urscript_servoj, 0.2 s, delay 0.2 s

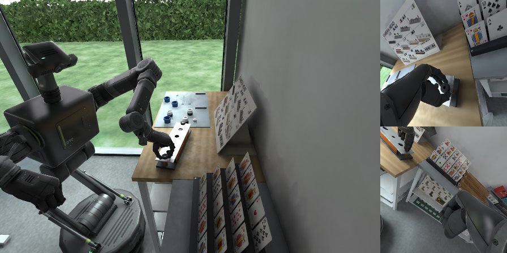R joints 121 93 -78 137 -83 80 -152, 344 -308 166, -1 0 -100, 94 33 0, 0, tips 21 44 80, 17 48 125, 6 43 74, -10 40 66, -22 39 59. L joints 126 15 -114 105 82 -90 128, 500 67 71, 0 0 -100, -75 -67 0, 21, tips 16 -30 124, 23 -66 125, 6 -66 124, -10 -40 65, -21 -39 58. Torso joints 183. Base. Camera 837 -506 654, -29 78 -55, 94 33 -3
servoj([2.1094, 1.6284, -1.3658, 2.3980, -1.4412, 1.3990, -2.6549]) # right
rq_move(255) # right
set_thumb([0.021, 0.044, 0.080]) # right
set_index([0.017, 0.048, 0.125]) # right
set_middle([0.006, 0.043, 0.074]) # right
set_ring([-0.010, 0.040, 0.066]) # right
set_little([-0.022, 0.039, 0.059]) # right
servoj([2.1994, 0.2538, -1.9918, 1.8337, 1.4284, -1.5778, 2.2390]) # left
rq_move(200) # left
set_thumb([0.016, -0.030, 0.124]) # left
set_index([0.023, -0.066, 0.125]) # left
set_middle([0.006, -0.066, 0.124]) # left
set_ring([-0.010, -0.040, 0.065]) # left
set_little([-0.021, -0.039, 0.058]) # left
set_torso([0.183])
set_base([0.000, 0.000, 0.0000])

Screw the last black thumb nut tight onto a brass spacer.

set_middle([0.006, 0.043, 0.075]) # right
servoj([2.2115, 0.4657, -1.9999, 2.0117, 1.2095, -1.2420, 1.7183]) # left
rq_move(243) # left
set_thumb([0.017, -0.052, 0.116]) # left
set_index([0.022, -0.055, 0.122]) # left
set_middle([0.006, -0.055, 0.120]) # left
set_ring([-0.010, -0.040, 0.061]) # left
set_little([-0.021, -0.039, 0.055]) # left
set_base([0.000, 0.000, 0.0002])
